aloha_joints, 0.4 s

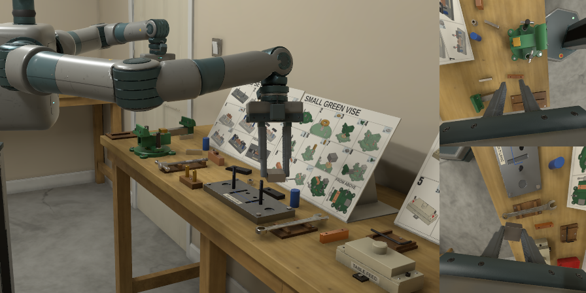R joints 89 51 -83 75 -106 103 -64, 686 -510 156, -1 -26 -97, 100 -6 0, 42. L joints 99 71 -87 125 -82 97 -16, 465 379 186, 0 -1 -100, -94 -33 0, 33. Torso joints 708. Base. Camera 343 -1667 535, 17 95 -26, 98 -17 2
[1.720, 1.236, -1.525, 2.176, -1.423, 1.689, -0.280, 0.26, 1.559, 0.887, -1.448, 1.314, -1.848, 1.792, -1.121, 0.33, 0.708, 0.000, 0.000, 0.000]

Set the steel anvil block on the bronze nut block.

[1.718, 1.237, -1.523, 2.177, -1.424, 1.689, -0.279, 0.26, 1.649, 0.784, -1.604, 1.461, -1.620, 1.840, -0.416, 0.25, 0.708, 0.000, 0.000, 0.000]
